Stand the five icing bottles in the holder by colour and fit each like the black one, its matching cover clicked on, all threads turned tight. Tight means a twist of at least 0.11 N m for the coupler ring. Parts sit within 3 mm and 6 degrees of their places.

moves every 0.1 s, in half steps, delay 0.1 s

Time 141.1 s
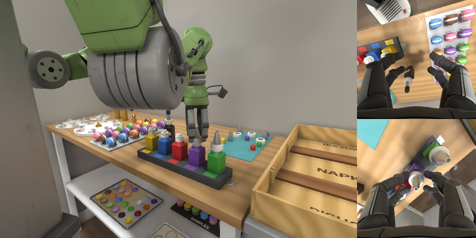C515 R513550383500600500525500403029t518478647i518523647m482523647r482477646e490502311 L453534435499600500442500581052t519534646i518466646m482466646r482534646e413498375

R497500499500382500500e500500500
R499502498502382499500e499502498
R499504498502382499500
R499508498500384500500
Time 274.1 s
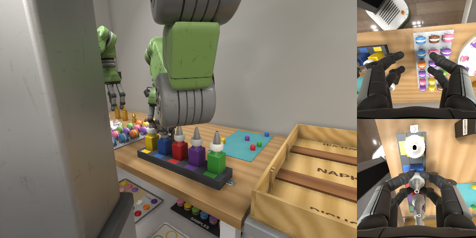C515 R487551404500600500566500575011t520488646i518516646m482512646r482488646e503515334 L432534437500600500430500572052t519534646i518466646m482466646r482534646e408496369

R498500498500492500500t500498500i500501500m500501500r500498500
R498500498500480500500t500498500i500501500m500502500r500498500
R500498498500464500500t499493500i500505500m500506500r500494500
R500494498498440500500t498491500i500508500m500510500r500491500
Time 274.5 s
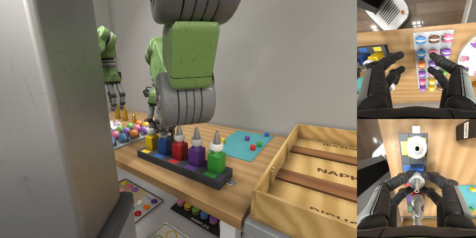C515 R486551404500600500559500581017t520485646i518518646m482514646r482485646e503514334 L432534438500600500430500572052t519534646i518466646m482466646r482534646e408496369

R500490498498418500500t498490500i500508500m500510500r500490500
R500488500500398500500t499496501i500504501m500506501r500495501
R500490498502386500500i500499501m500501501r500499501e501470494 Le500502500
R498494498500380500500t500502500i500497500
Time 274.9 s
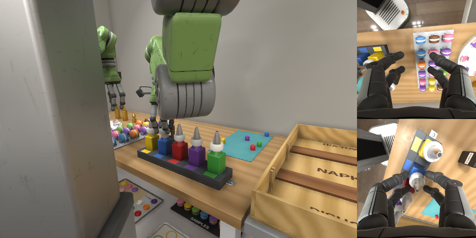C515 R486549405500600499501501600034t519476647i518526646m482524646r482476646e503509333 L432534438500600500430500572052t519534646i518466646m482466646r482534646e408496369

R498498498500378500500t500501500i500497500
R500500498500380500500
R500498498500380500500
R500498498500378500500
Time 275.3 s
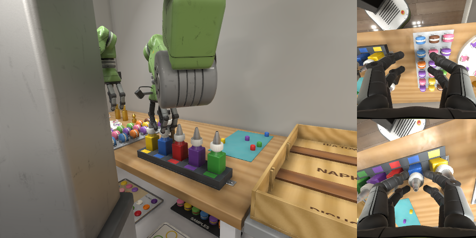C515 R486549405501600499425501566029t519477647i518523647m482523647r482478647e503505332 L432534438500600500430500572052t519534646i518466646m482466646r482534646e408496369

R500500498500378500500
R500500498500380500500
R500500498500380500500e501494496
R500498498500380500500e501504496
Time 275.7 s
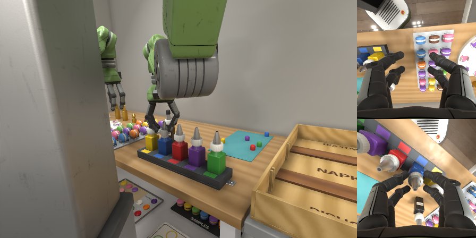C515 R486549405501600499401501486029t519477647i518523647m482523647r482478647e503501331 L432534438500600500430500572052t519534646i518466646m482466646r482534646e408496369

R500498498502378500500
R500498498500378500500e501498496
R500500498500378500500e500504498
R500500498500378500500e500506500
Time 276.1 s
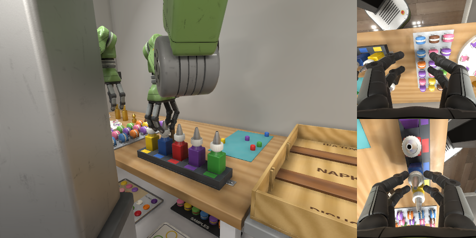C515 R486549405501600500447500416029t519477647i518523647m482523647r482478647e503502331 L432534438500600500430500572052t519534646i518466646m482466646r482534646e408496369

R500498498500380500500
R500498498500380500500e500500498
R500500498500378500500e500506498 Le500500500
R500500498502378500500
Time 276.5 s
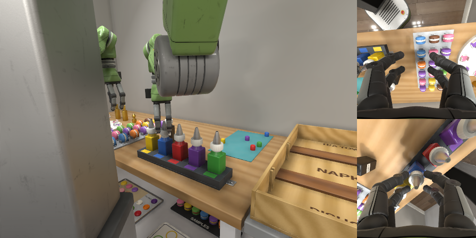C515 R486549405500600500529500404029t519477647i518523647m482523647r482478647e503502331 L432534438500600500430500572052t519534646i518466646m482466646r482534646e408497369

R500498498502378500500
R499500496500380500500
R500500498500378500500
R500502498500378500500
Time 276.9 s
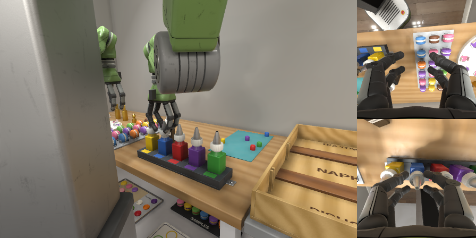C515 R486549404500600500592500460029t519477647i518523647m482523647r482478647e503498330 L432534438500600500430500572052t519534646i518466646m482466646r482534646e408496369

R500504498500378500500
R500508498500380500500
R500508498502388500500
R500506498502426500500
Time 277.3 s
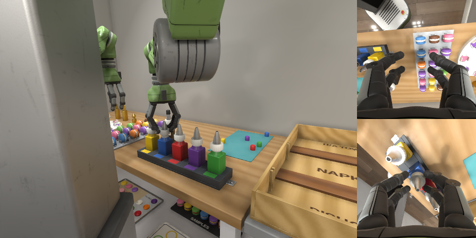C515 R486551404500600499590501543029t519477647i518523647m482523647r482478647e503495330 L432534438500600500430500572052t519534646i518466646m482466646r482534646e408496369

R500502498
hold
hold
Rt500505500i500495500m500494500r500505500e498510502
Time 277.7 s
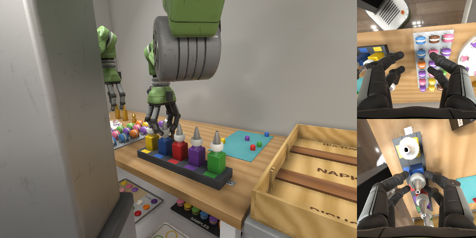C515 R486551404500600500578500562029t519477647i518523647m482523647r482478647e503495330 L432534438500600500430500572052t519534646i518466646m482466646r482534646e408496369

R500500498500502500500
R500500498500508500500t500505500i500495500r500505500
R502498498500516500500t500505500i500495500m500494500r500505500
R502500498500532500500t500505500i500495500m500494500r500505500
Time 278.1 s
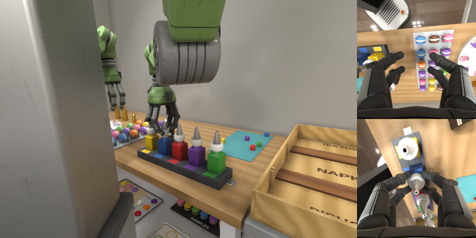C515 R486551405500600500582500558018t519483647i518517647m482518647r482483647e503496330 L432534438500600500430500572052t519534646i518466646m482466646r482534646e408497369

R500500498500552500500t500505500i500495500m500499500r500506500
R500500498500580500500t500502499i500498499m500496498r500503499
R500500498500602500500t500509496i500486494m500484493r500514494
R500500498500614500500t500517491i500475487m500471486r500524487
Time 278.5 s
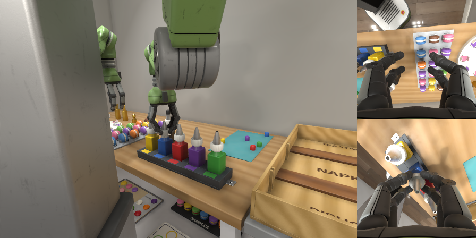C515 R487551405500600500600500509013t519485647i518515647m482516647r482485647e503499330 L432534438500600500430500572052t519534646i518466646m482466646r482534646e408497369

R500500498500616500500t500523488i500468482m500466481r500531482
R500498498500618500500i500471484m500468483
R500498498500618500500t499519490
R498498498500618500500
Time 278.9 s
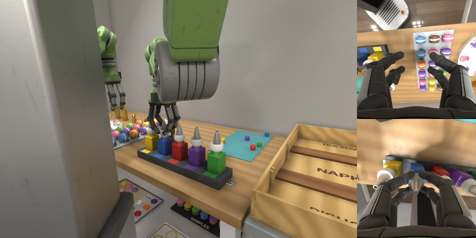C515 R487551405500600500574500432005t520490645i518512645m482513646r482487646e503504331 L433534438500600500430500572052t519534646i518466646m482466646r482534646e408497369

R498498498500616500500
R498498498500616500500
R500500498500616502500
R500500498500618502500
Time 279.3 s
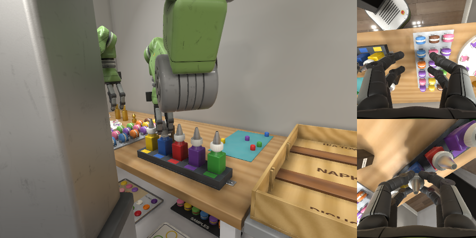C515 R487552405500600500500500400005t520490645i518512645m482513646r482487646e503509332 L432534438500600500430500572052t519534646i518466646m482466646r482534646e408497369

R500498498500618500500
R500498498500618500500e499508506
R500500498500616500500e500498502
R500500498500616500500
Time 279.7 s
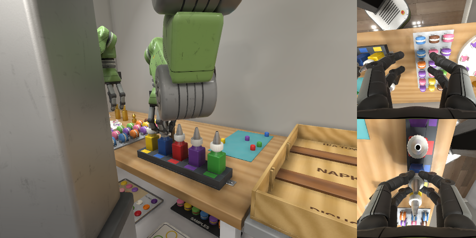C515 R487552405500600500426500433005t520490645i518512645m482513646r482487646e503511333 L432534438500600500430500572052t519534646i518466646m482466646r482534646e408497369

R500498498500616500500e500502502
R500498498500618500500e500498500
R499500496500618500500e500496500
R499500496500618500500e500500500
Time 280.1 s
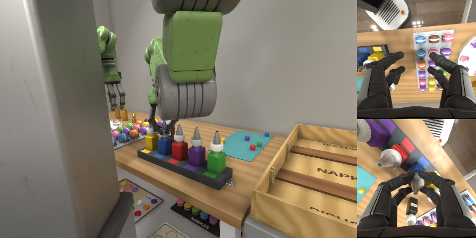C515 R487552405501600500401501510005t520490645i518512645m482513646r482487646e503512333 L432534438500600500430500572052t519534646i518466646m482466646r482534646e408496369

R499500496500618502500e500498500
R500500498500618502500
R499500496498618500500e498502502
R500498498498616500500e500498502
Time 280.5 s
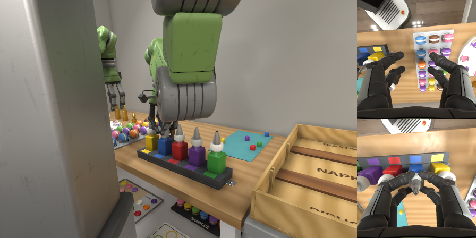C515 R487552405500600500441500581005t520490645i518512645m482513646r482487646e503512333 L432534438500600500430500572052t519534646i518466646m482466646r482534646e408496369

R500498498500616500500
R499498496500616500500
R497498496500618502500
R500500498500618502500
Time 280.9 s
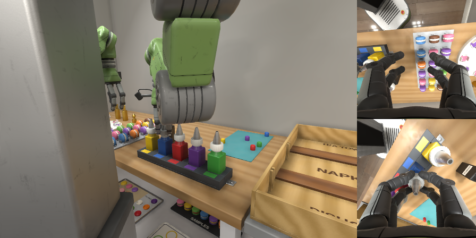C515 R487552404500600500520500598005t520490645i518512645m482513646r482487646e503515334 L432534438500600500430500572052t519534646i518466646m482466646r482534646e408496369

R500500498498610500500
R498498498498570500500
R498498498500528500500
hold
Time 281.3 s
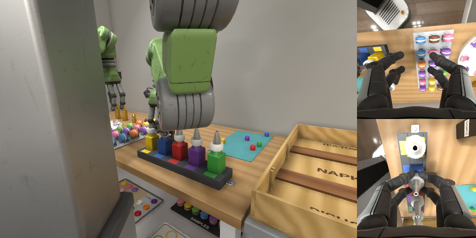C515 R487552405500600500566500575005t520490645i518512645m482513646r482487646e502517335 L432534438500600500430500572052t519534646i518466646m482466646r482534646e408496369

hold
Ri500473485m500471484r500529484
R499496496500498500500t499510494i500481490m500479489r500521489
R499496496500496500500t499498500i500497498m500496497r500505497
R497498496500492502500t499489502i500509502m500508501r500492501
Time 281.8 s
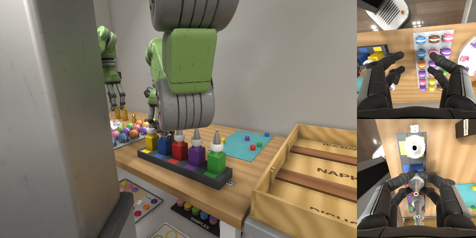C515 R487552404500600500565500576007t520489645i518512645m482513646r482486646e502517334 L432534438500600500430500572052t519534646i518466646m482466646r482534646e408496369

R498498498500482502500t499488502i500512502m500510501r500491501
R500498498500466500500t498488502i500513502m500511501r500491501
R500494498500440500500t499494501i500507501m500506501r500495501
R499490496500418500500t499499500i500502500m500502500r500499500
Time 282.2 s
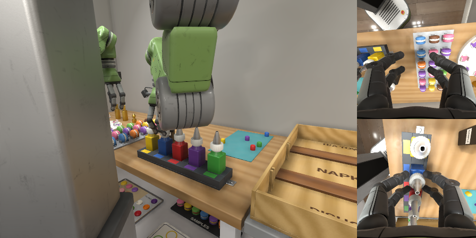C515 R486551404499600500545500589032t519476647i518524647m482524647r482477647e502516334 L432534438500600500430500572052t519534646i518466646m482466646r482534646e408496369

R500488498500400500500i500499500m500499500
R500492498500386500500t500502500
R500496498500380500500t500501500
R500498498502378500500
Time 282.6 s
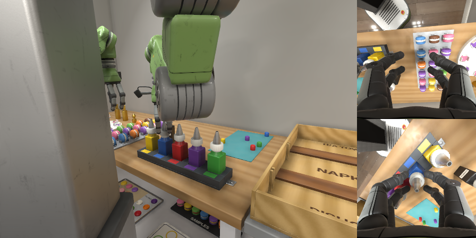C515 R486550404500600499470501595030t518477647i518523647m482523647r482477647e503511334 L432534438500600500430500572052t519534646i518466646m482466646r482534646e408496369

R500498498502378500500
R500498498500380500500
R500498498500380500500
R498500498500378500500
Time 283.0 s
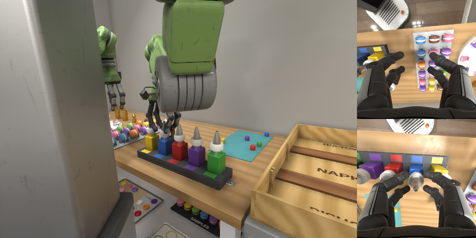C515 R486550404500600499408500539029t518477647i518523647m482523647r482477647e503507332 L432534438500600500430500572052t519534646i518466646m482466646r482534646e408496369

R500500498502378500500
R500498498502380500500
R499498496502380500500
R499498496500378500500
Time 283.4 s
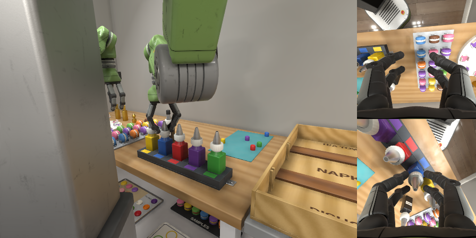C515 R486550404500600500411500455029t518477647i518523647m482523647r482477647e503503331 L432534438500600500430500572052t519534646i518466646m482466646r482534646e408496369

R500500498500378500500e502490498
R500500498502378500500e500502500
R500498498502380500500e500504498
R500498498502380500500e500498500
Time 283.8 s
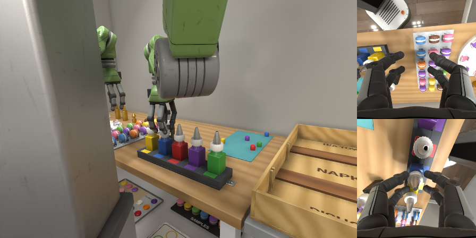C515 R486550404500600500476500403029t518477647i518523647m482523647r482477647e503502331 L432534438500600500430500572052t519534646i518466646m482466646r482534646e408496369

R500498498500378500500e500500500
R500500498500378500500e500502500
R500498498502380500500e500500500
R500498498502378500500e500500500
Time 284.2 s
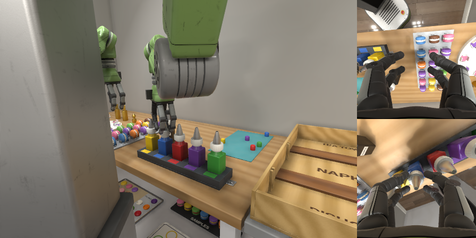C515 R486550404500600500558500419029t518477647i518523647m482523647r482477647e503502330 L432534438500600500430500572052t519534646i518466646m482466646r482534646e408496369

R500498498502378500500e500502500
R500500498500378500500e500500502
R500502498500380500500e500500502
R500504498500380500500
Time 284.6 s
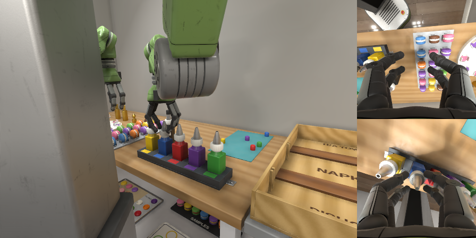C515 R486550404500600500600500491029t518477647i518523647m482523647r482477647e503502331 L432534438500600500430500572052t519534646i518466646m482466646r482534646e408496369

R500508498502378500500
R500510498502386500500
R500506498500426500500
R500502498
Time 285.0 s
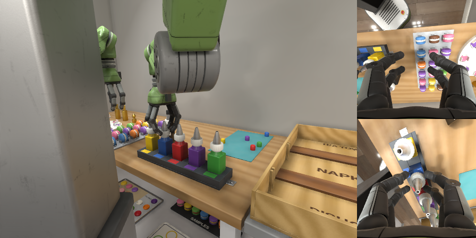C515 R486551404500600500579501561029t518477647i518523647m482523647r482477647e503499330 L432534438500600500430500572052t519534646i518466646m482466646r482534646e408496369

R500500498500496500500
hold
Rt500503500i500497500m500497500r500503500
R500500498t500505500i500494500m500495500r500505500
R500502498502502500500t500505500m500495500r500505500
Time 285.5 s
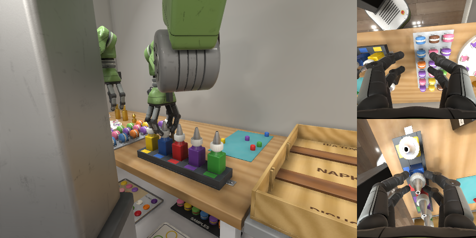C515 R486552404499600500578501562025t518480647i518521647m482521647r482479647e503499330 L432534438500600500430500572052t519534646i518466646m482466646r482534646e408496369

R500500498502508500500t500505500i500494500m500495500r500505500
R500500498500516500500t500505500i500494500m500495500r500505500
R500498500500532500500t500505500i500494500m500495500r500505500
R500500500500552500500t500503500i500499500m500499500r500501500
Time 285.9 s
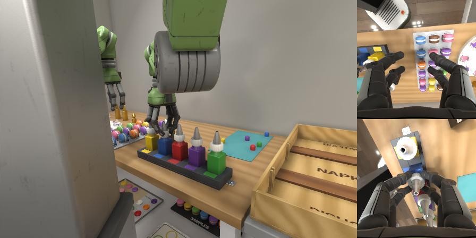C515 R487552404500600500585500552014t518485647i518515647m482517647r482484647e503500330 L432534438500600500430500572052t519534646i518466646m482466646r482534646e408496369

R500500498500580500500t500508496i500487494m500487494r500512495
R500500498500602500500t500516492i500476488m500475488r500523489
R500500498500614498500t500522488i500467481m500467481r500531482
R498498498500616500500m500470483r500530483
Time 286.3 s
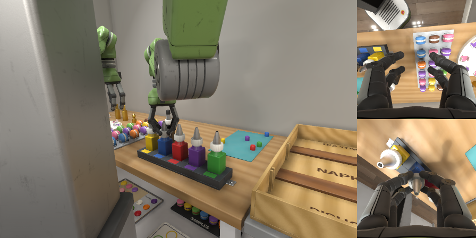C515 R487552405500600500599500489009t519488646i518513646m482513646r482486646e503504331 L432534438500600500430500572052t519534646i518466646m482466646r482534646e408496369

R498498498500618500500i500470483m500471484
R500498498500618500500r500530484
R500498498500618500500t499519491
R499500496500616500500
